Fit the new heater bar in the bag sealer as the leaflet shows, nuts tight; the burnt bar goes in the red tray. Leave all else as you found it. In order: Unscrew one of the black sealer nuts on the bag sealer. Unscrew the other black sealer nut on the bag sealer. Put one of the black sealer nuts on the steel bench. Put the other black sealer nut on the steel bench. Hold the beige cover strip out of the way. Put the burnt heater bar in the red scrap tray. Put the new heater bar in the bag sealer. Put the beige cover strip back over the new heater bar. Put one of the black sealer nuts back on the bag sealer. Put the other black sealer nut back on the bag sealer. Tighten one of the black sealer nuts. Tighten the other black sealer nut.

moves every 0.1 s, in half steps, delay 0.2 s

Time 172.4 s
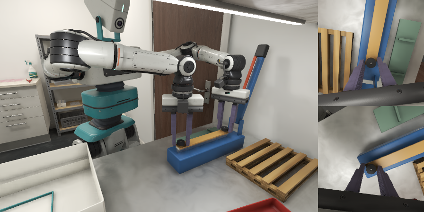C518 R519575374500600500600500504036e448498352 L569575401500600500421500561036e542497470

R500500500500434500500 L500500500500434500500
R500500500500482500500 L498500500500482500500
R500500500498540500500e502490504 L500500500500540500500
R500500500498588500500 L500500500500586500500
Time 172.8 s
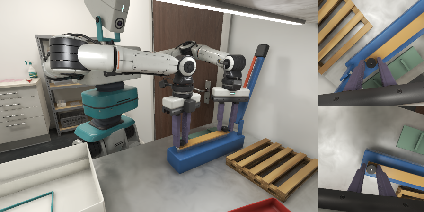C518 R519575374500600500580499559026e448500351 L569575401500600500400500506026e541496469

R500500500500608500500 L500500500500608500500e501502506
R498500500500612500500 L500500500500612500500
R498500500500612500500 L500500500500612500500
R498500500500610500500e500486504 L500500500500612500500
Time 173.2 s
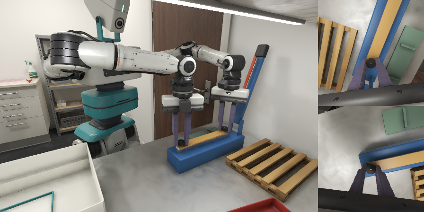C518 R519575374500600500600500501026e448498352 L569575401500600500423500564026e542497470

R498500500502610500500 L502500500500610500500
R498500500502612500500 L502500500500610500500
R498500500500612500500 L502500500500612500500
R498500500500604500510e503484506 L502500500500604500511
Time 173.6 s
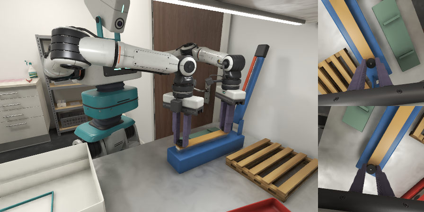C518 R519576374500600500568500426026e448496353 L569575401500600500495500600026e542498470

R498500500500566500500 L502500500500566500500
R498500500500518500500 L502500500500518500500
R498500500500460500500 L502500500500460500500
R500500498500414500500 L500500500500412500500e498490496
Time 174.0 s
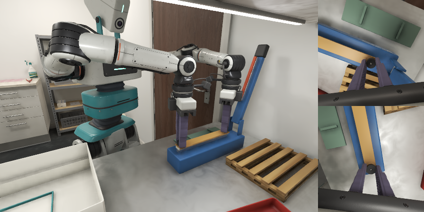C518 R519576374500600500515500401036e448493353 L569575401500600500553500585026e543500471

R502502500500392502500 L500500500500390500500
R502500500500388500500 L500500500500388500500
R500500500500388500500 L502500500500390500500
R500500500500390500500 L500500500500388500500
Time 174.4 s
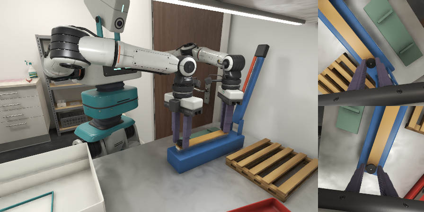C518 R519576374500600500570500429036e449495353 L569575401500600500492500600027e542499471

R500500500500390500500e500504500 L500500500500388500500e496486496
R500500500500388500500 L500500500500390500500
R500500500500388500500 L500498500500390500500
R500502500498396500484 L498500500500396500484
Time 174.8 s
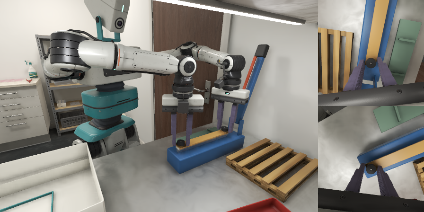C518 R519576374500600500600500504036e448498352 L569575401500600500421500561037e542497470

R500500500498434500500 L500500500500432500500
R500500500500482500500 L500500500500482500500
R500500500500540500500 L500500500500542500500
R500500500500588500500 L500500500500588500500
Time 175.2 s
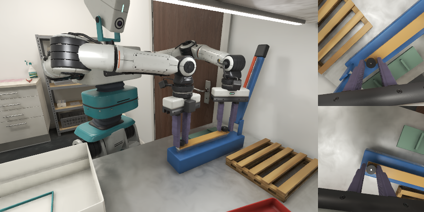C518 R519576374500600500580500560026e448500351 L569575401500600500400500505037e541495469

R500500500500608500500e500486504 L500500500500606500500
R500500500500612500500 L500500500500610500500
R498500500502612500500 L500502500498612500494e504504502
R498500500502610500500 L500502500500612500500
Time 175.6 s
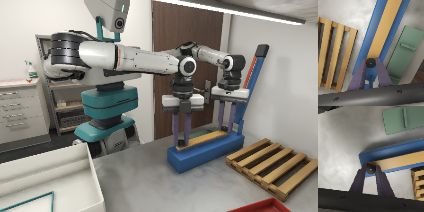C518 R519576374500600499600500501026e448498352 L569575401500600500423500563026e542497470

R498500500500610500500 L500502500500612500500
R498500500500612500500 L500502500500612500500
R498500500500612500500 L500502500500610500500
R498500500500604500500e503484506 L500502500500602500500
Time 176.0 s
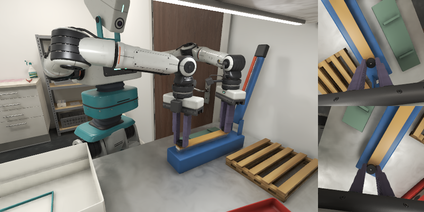C518 R519576374500600500568500427026e448496352 L569575401500600500496500600026e542498470

R498500500500564500500 L500502500500564500500
R498500500500524500500 L500502500500524500500
hold
hold
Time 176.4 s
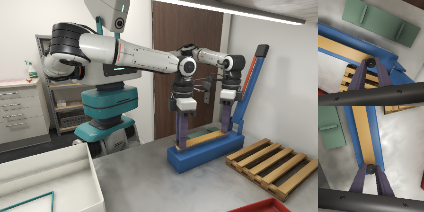C518 R519576374500600500514500401026e449494353 L569575401500600500553500585026e543500470

R498500500500500500510 L500500500500502500510
R498500500500498500500 L500500500500500500500
R498498500500482500500 L500500500500482500500
R498498500500462500500 L500500500500462500500
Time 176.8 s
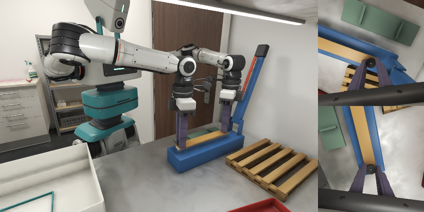C518 R519576374500600500512500401026e449494353 L569575401500600500554500584026e543500471

R498500500500452500500 L500500500500454500500
R500500500500452500500 L500500500500454500500
R502500500500452500500 L500500500500454500500
R502500498500452500500 L500500500498452500500e500490500
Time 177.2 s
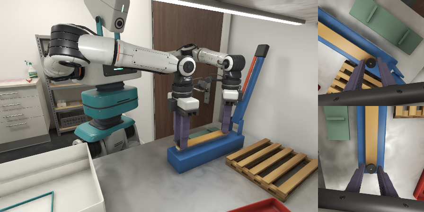C518 R519576374500600500543500410036e448495353 L569576401500600500525500597036e543500470

R500500500500452500500 L500500498498452500500
R500500500500454500500 L500498500500454500500
R500500500500454502500 L498500500500454500500
R500500500500456500484 L500500500500456500484
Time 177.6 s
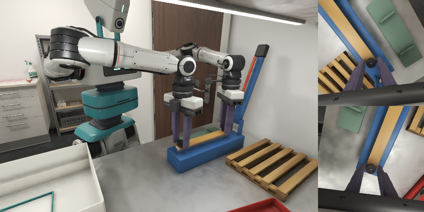C518 R519576374501600500572500431036e448496352 L569575401500600500490500599036e542498470

R500500500500472500500 L500500500500472500500
L500500500
R500500500500516500500 L500500500500516500500
R500500502500536500500 L502500500500538500500
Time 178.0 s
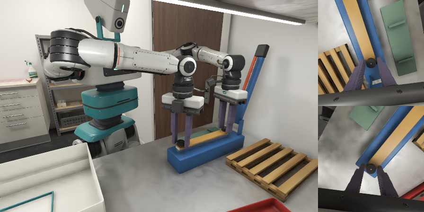C518 R519576374500600500585500447034e448497352 L569575401500600500469500595036e542498470

R500500502500546500500e500488504 L500500500500546500500
R500500502500548500500 L500500502500546500500
R500500500500548500500 L500500502500548500500
R500500500500548500500 L500500500500548500500
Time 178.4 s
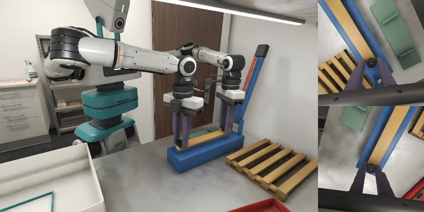C518 R519576374500600500568500427026e448496352 L569575401500600500495500600028e542498470

R500500500500546500500 L500500500500546500500
R500500500500546500500 L500500500500546500500
R500500500500548500500 L500500500500546500500
R500500500500544500510 L500500500500544500511
